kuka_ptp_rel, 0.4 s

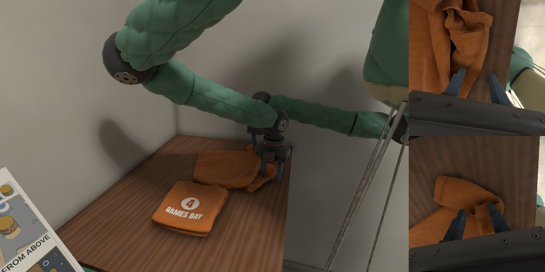R joints 7 23 -21 103 24 -102 88, 620 -250 37, -3 -1 -100, -89 -46 3, 44. L joints 67 12 -121 104 56 -64 32, 467 -113 22, 0 0 -100, -97 -26 0, 45. Torso joints 943. Base. Camera 26 563 501, 71 -59 -38, -65 -76 -4

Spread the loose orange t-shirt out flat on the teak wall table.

R: PTP_REL {A1 -0.02, A2 -0.07, A3 -0.06, A4 -0.39, A5 -0.11, A6 0.37, A7 -0.11}
L: PTP_REL {A1 -0.28, A2 -0.10, A3 -0.07, A4 -0.39, A5 -0.17, A6 0.16, A7 -0.10}
